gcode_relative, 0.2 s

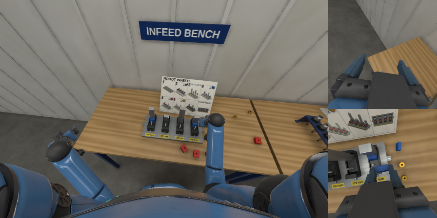R 499 -281 146, 40 -7 -91, -15 -99 0, 38. L 392 507 265, 58 55 -60, 71 -70 5, 94. Base. Camera 104 -2 851, 61 -2 -79, -3 -100 0

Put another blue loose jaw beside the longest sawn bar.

T1 G91 G1 X5.4 Y40.5 Z2.7 A0.0 B0.0 C0.0 S0.0
